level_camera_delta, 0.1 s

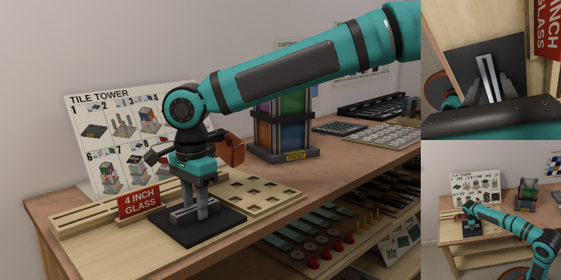R -49 335 656, 0 100 0, -62 0 79, 40. Base. Camera 371, -1 27 96, 100 5 0

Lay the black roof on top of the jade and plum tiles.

R500500500501500501460 B500500500
